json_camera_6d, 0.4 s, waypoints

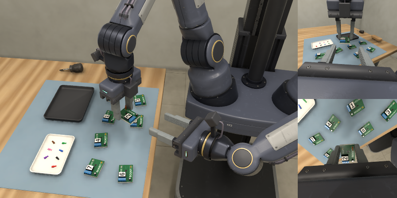R -71 32 818, 0 74 67, 62 -53 58, 39. L 33 67 760, -80 -30 52, 59 -49 64, 60. Camera 692, 0 -74 -67
{"right": {"position": [-0.071, 0.032, 0.818], "rotation": [-0.787, -0.411, 0.460, 0.617, -0.528, 0.584], "gripper": 0.039}, "left": {"position": [0.033, 0.067, 0.760], "rotation": [-0.058, -0.821, -0.569, 0.595, -0.486, 0.640], "gripper": 0.060}}

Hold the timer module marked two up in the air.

{"right": {"position": [-0.076, 0.022, 0.806], "rotation": [-0.845, -0.355, 0.400, 0.535, -0.568, 0.626], "gripper": 0.024}, "left": {"position": [-0.010, 0.056, 0.784], "rotation": [-0.010, -0.745, -0.667, 0.532, -0.569, 0.628], "gripper": 0.060}}
